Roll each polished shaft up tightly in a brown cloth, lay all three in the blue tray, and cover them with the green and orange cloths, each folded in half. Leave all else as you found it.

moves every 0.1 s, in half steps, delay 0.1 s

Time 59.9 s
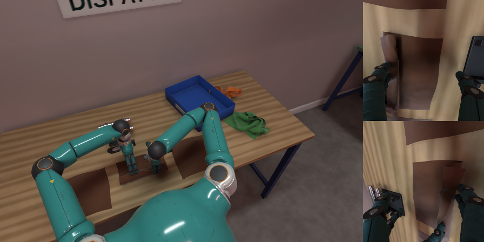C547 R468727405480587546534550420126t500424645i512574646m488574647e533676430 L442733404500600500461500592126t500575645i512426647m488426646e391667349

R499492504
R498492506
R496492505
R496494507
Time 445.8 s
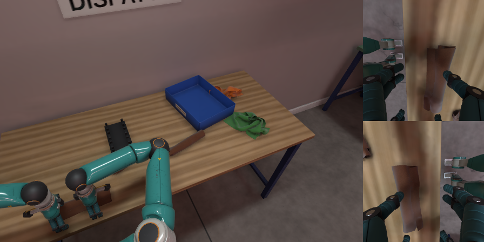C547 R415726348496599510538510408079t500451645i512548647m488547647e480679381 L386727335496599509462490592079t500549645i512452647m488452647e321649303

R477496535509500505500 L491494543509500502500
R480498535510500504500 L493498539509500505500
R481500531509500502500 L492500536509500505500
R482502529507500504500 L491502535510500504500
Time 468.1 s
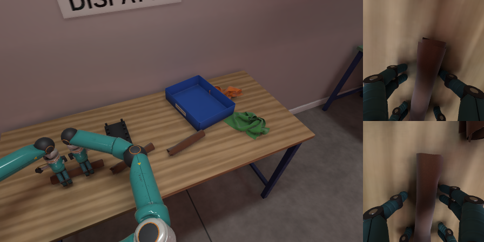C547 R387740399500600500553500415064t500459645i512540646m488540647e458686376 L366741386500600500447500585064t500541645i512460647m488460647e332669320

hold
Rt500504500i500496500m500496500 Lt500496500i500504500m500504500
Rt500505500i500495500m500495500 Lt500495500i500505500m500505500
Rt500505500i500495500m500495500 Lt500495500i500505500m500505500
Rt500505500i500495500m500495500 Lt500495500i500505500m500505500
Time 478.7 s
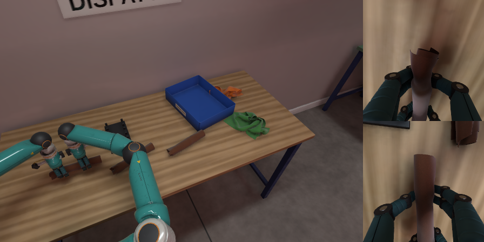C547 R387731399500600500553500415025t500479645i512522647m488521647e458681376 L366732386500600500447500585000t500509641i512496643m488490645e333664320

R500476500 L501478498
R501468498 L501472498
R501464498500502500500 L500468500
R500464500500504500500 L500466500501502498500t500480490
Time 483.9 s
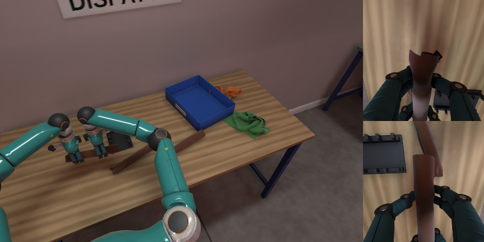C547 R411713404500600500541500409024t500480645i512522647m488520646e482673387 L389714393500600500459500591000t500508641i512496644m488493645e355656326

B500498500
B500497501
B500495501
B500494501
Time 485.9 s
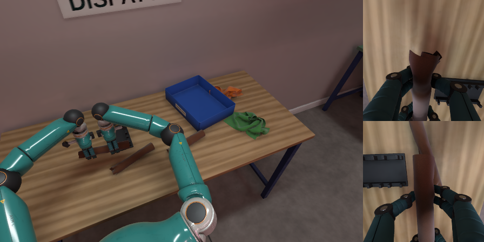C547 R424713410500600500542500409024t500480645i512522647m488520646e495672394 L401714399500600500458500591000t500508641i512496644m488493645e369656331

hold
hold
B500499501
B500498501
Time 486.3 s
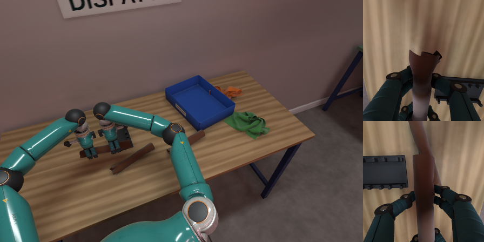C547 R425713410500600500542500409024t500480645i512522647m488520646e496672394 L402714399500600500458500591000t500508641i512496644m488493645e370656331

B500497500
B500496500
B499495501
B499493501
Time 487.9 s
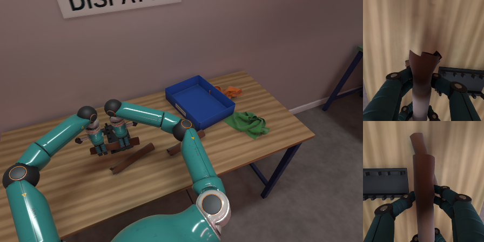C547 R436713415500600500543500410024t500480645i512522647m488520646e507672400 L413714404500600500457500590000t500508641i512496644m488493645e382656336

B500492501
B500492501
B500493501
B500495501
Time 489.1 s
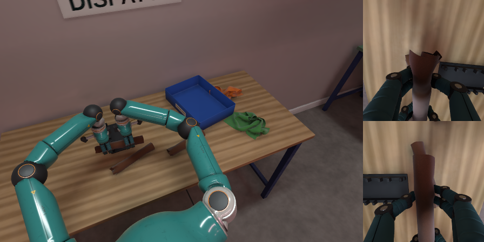C547 R440713417500600500544500410024t500480645i512522647m488520646e512672403 L418714406500600500457500590000t500508641i512496644m488493645e387656338

B500494501
B500493501
B500493501
B500492501
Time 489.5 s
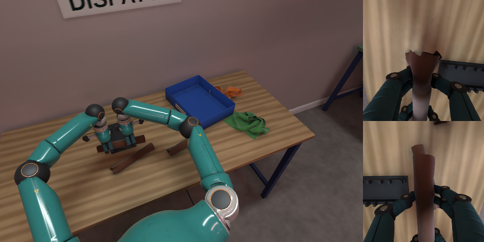C547 R442713418500600500544500410024t500480645i512522647m488520646e514672404 L420714407500600500456500590000t500508641i512496644m488493645e389656339

B500491501
B500490501
B500490501
B500490501
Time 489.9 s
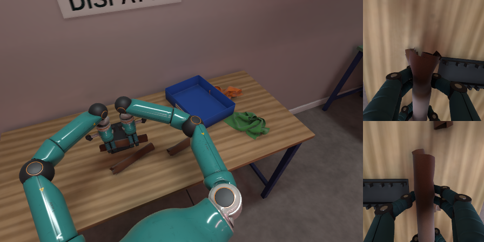C547 R445713420500600500544500410024t500480645i512522647m488520646e517672406 L423714408500600500456500590000t500508641i512496644m488493645e393656340

B500489502
B499489502
B499490501
B500490501
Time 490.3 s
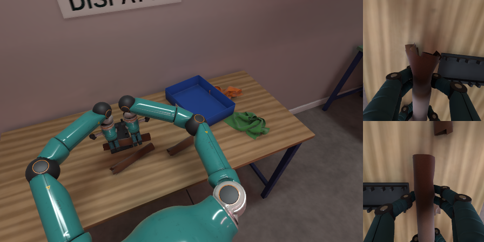C547 R448713421500600500545500411024t500480645i512522647m488520646e520672407 L426714410500600500456500590000t500508641i512496644m488493645e396656341

B500490501
B500491501
B500492501
B500493501
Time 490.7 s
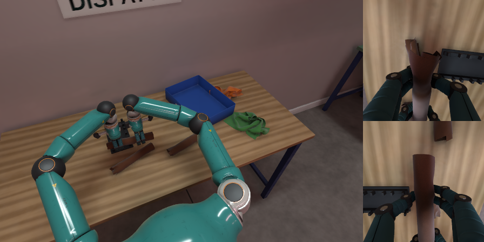C547 R452713423500600500545500411024t500481645i512522647m488520646e524672410 L430714412500600500455500589000t500508641i512496644m488493645e400656343

B500494501
B500495501
B500496500
B500497500
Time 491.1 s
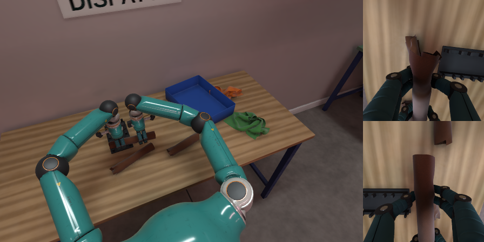C547 R454713424500600500545500411024t500481645i512522647m488520646e526672411 L432714413500600500455500589000t500508641i512496644m488493645e402656344

B500498500
hold
B500499500
B500498501
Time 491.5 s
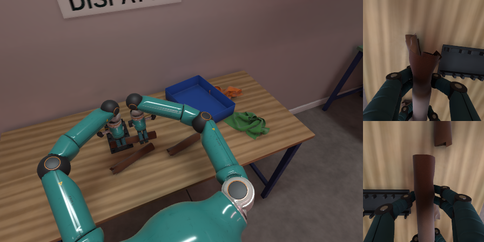C547 R455713424500600500545500411024t500481645i512522647m488520646e526672411 L433714413500600500455500589000t500508641i512496644m488493645e402656344

B500497501
B500495500
B500494500
B500493501
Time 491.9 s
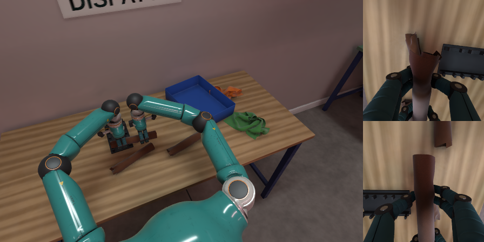C547 R456713425500600500545500411024t500481645i512522647m488520646e527672411 L433714413500600500455500589000t500508641i512496644m488493645e403656344

B500492501
B500491501
B500491501
B500490501
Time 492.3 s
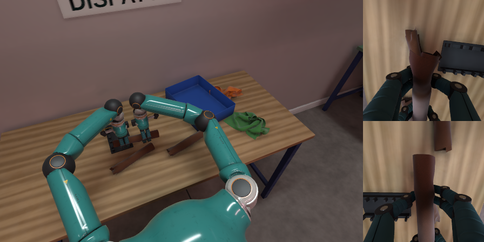C547 R459713426500600500546500411024t500481645i512522647m488520646e531672414 L437714415500600500455500589000t500508641i512496644m488493645e407656346

B499490502
B499490502
B500490501
B500489501
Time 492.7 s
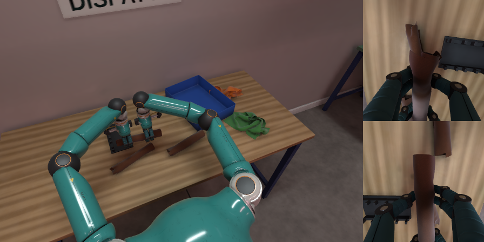C547 R462713428500600500546500411024t500481645i512522647m488520646e534672415 L440714416500600500454500589000t500508641i512496644m488493645e411656347

B500489501
B500490501
B500491501
B500492501
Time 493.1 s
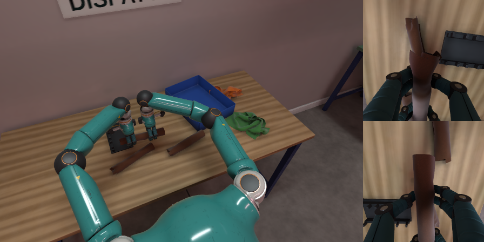C547 R466713430500600500546500411024t500481645i512522647m488520646e538672418 L444714418500600500454500589000t500508641i512496644m488493645e415656349

B500492501
B500493501
B500494501
B500496501
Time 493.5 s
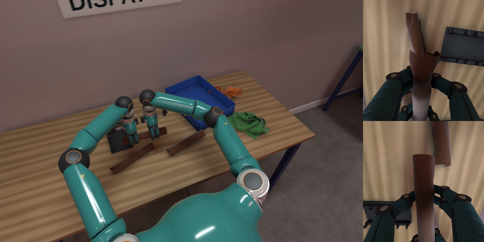C547 R468713431500600500546500411024t500481645i512522647m488520646e540672419 L446714420500600500454500589000t500508641i512496644m488493645e417656350

B500497501
hold
hold
B500499500
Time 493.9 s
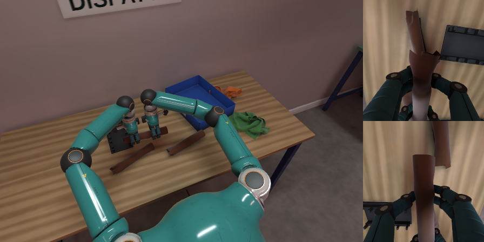C547 R469713432500600500547500412024t500481645i512522647m488520646e541672419 L447714420500600500454500589000t500508641i512496644m488493645e418656350

B500498500
B500497500
B500495500
B500494501
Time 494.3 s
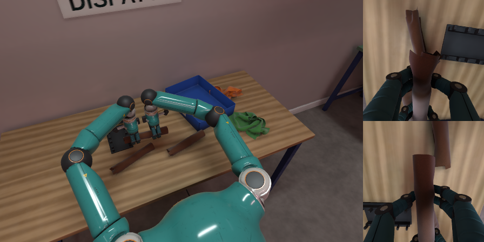C547 R470713432500600500547500412024t500481645i512522647m488520646e541672420 L447714420500600500454500589000t500508641i512496644m488493645e418656351

B500493501
B500493501
B500492501
B499491501
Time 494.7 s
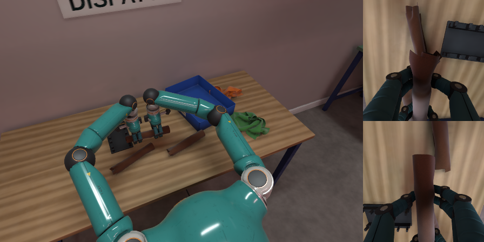C547 R472713433500600500547500412023t500481645i512522647m488520646e544672422 L450714421500600500453500588000t500508641i512496644m488493645e422656352

B499490501
B500489501
B500489501
B500490501
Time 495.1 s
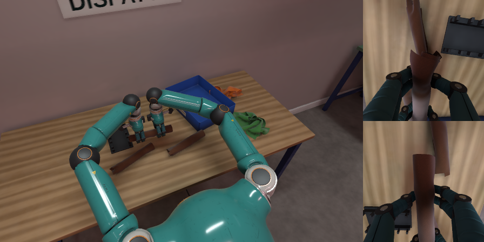C547 R476713435500600500547500412023t500481645i512522647m488520647e548672424 L454714423500600500453500588000t500508641i512496645m488493645e426656354

B500490502
B500490502
B500490501
B500491501
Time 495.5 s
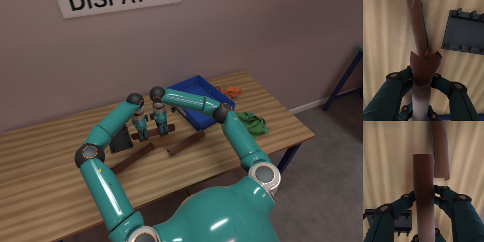C547 R479713437500600500547500412023t500481645i512522647m488520646e551672426 L457714425500600500452500588000t500508642i512496645m488494645e429656355

B500491501
B500492501
B500493501
B500494501
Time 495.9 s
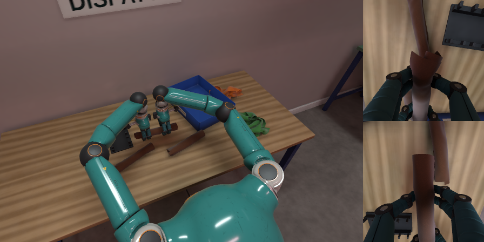C547 R482713439500600500548500412023t500481645i512522647m488520647e554672427 L460714426500600500452500588000t500508642i512496645m488494645e432656357

B500495500
B500497500
Lt500505503i500499501m500499501 B500498500
Lt500494498i500507497m500508497
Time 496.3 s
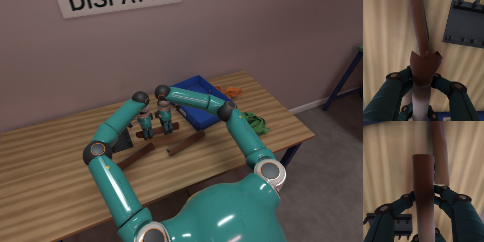C547 R483713439500600500548500412023t500481645i512522647m488520647e555672428 L462714427500600500452500588000t500508642i512496645m488494645e434656357

Lt500483491i500516492m500516492
Lt500476486i500521489m500521489 B500498501
Lm500521489 B500497501
Li500520489 B500495501
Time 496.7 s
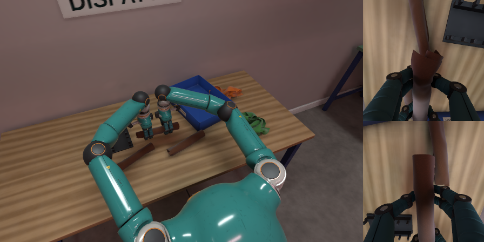C547 R483713440500600500548500412023t500481645i512522647m488520647e555672429 L462714427500600500452500588000t500508643i512497645m488495645e434656357

B500494500
B500493500
B499492501
B499491502
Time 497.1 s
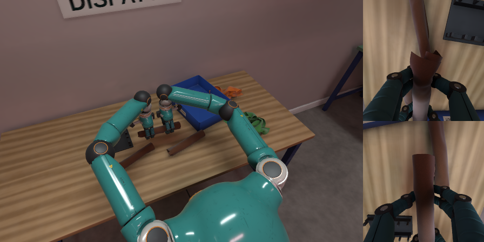C547 R486713441500600500548500412023t500481645i512522647m488520647e558672430 L464714429500600500452500588000t500508643i512497645m488495645e437656359

B500491501
B500491501
B500490501
B500489501
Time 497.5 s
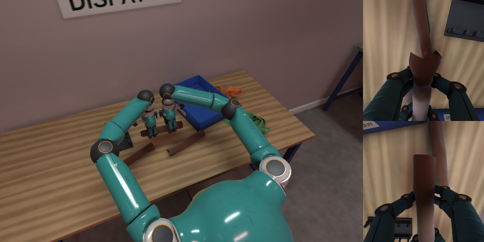C547 R489713442500600500548500412023t500481645i512522647m488520647e560672431 L467714430500600500452500588000t500508643i512497645m488495645e439656360

Li500521488 B500489501
B500490502
B500491502
B500491501
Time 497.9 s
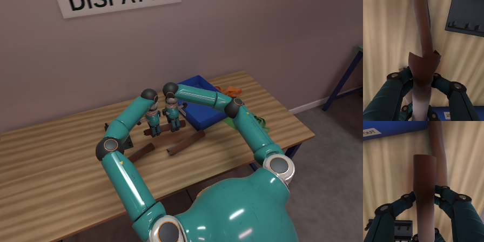C547 R492713444500600500549500413023t500481645i512522647m488520647e565672434 L471714432500600500451500587000t500508643i512497645m488495645e444656362

B500491501
B500492501
B500494501
B500495500
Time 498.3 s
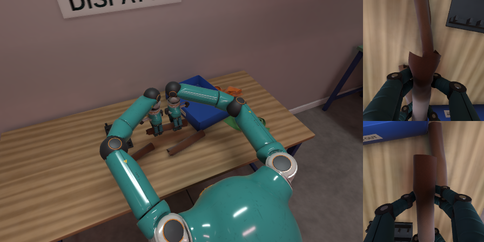C547 R495713446500600500549500413023t500481645i512522647m488520647e567672436 L473714433500600500451500587000t500508643i512497645m488495645e446656363

B500496500
hold
hold
B500498500
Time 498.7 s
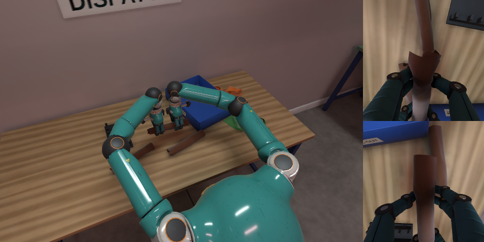C547 R496713447500600500549500413023t500481644i512522647m488520647e568672436 L475714434500600500451500587000t500508643i512497645m488495645e448656364

B500495501
B500492501
R503496500500500500500 B499488502
B499484502
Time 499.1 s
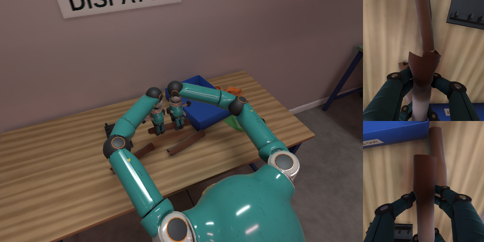C547 R498713448500600500549500413023t500481644i512522647m488520647e570672438 L476714435500600500451500587000t500508643i512497645m488495645e450656365

B500481502
B500478503
R502496501 B500475503
B500472503
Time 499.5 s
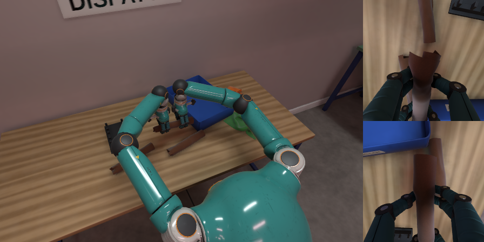C547 R504713451500600500550500413023t500481645i512522647m488520647e578672443 L483714439500600500450500587000t500508643i512497645m488495645e458656369

B500470504
B499467504
B499465504
B500464505
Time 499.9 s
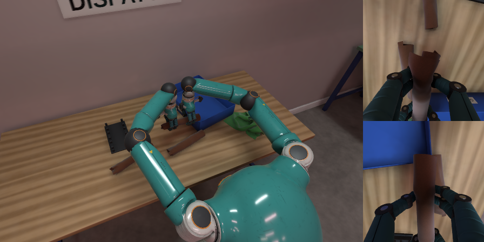C547 R515713457500600500551500414023t500481645i512522647m488520647e589672450 L493714444500600500449500586000t500508643i512497645m488495645e470656374

B500463505
B500462505
B499461505
B499461505
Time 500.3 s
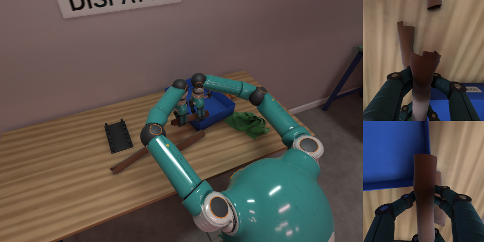C547 R527713465500600500552500415023t500481645i512522647m488520647e601672458 L506714451500600500448500585000t500508643i512497645m488495645e483656381

B500461504
B500462504
B500463505
B499464505
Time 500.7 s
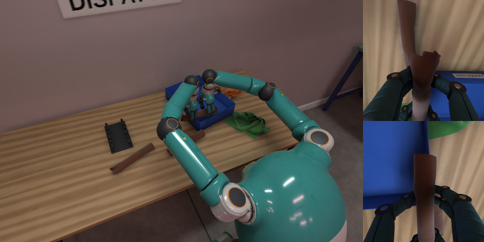C547 R540713473500600500553500415023t500481645i512522647m488520647e613672467 L519714459500600500447500585000t500508643i512497645m488495645e497656388

B499467504
B500468504
B500470504
B500473503
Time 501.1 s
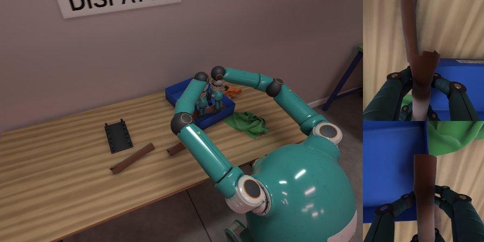C547 R550713479500600500555500416023t500481645i512522647m488520647e624672475 L529714465500600500445500584000t500508643i512497645m488495645e508656394

B500476503
B500479503
B499482502
B499485502
